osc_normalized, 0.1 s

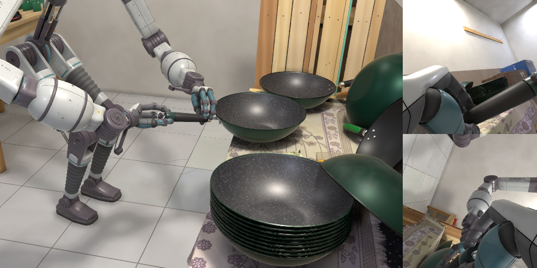R 549 -158 673, 70 69 -19, -69 72 6, 26, tips 22 28 153, 30 73 155, 5 75 154. L 656 -55 652, 42 -67 -61, -58 32 -75, 23, tips 22 -37 153, 29 -80 155, 6 -81 154. Base. Camera 1252 -1411 1347, -36 81 -46, 91 42 2

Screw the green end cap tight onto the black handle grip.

[-0.005, 0.002, 0.003, 0.154, 0.143, -0.031, 0.81, 0.000, 0.000, 0.000, 0.000, 0.000, 0.000, 0.000, 0.000, 0.000, 0.000, 0.000, 0.000, 0.000, 0.000, 0.000, 0.87, 0.000, 0.000, 0.000, 0.000, 0.000, 0.000, 0.000, 0.000, 0.000, 0.000, 0.000, 0.000]
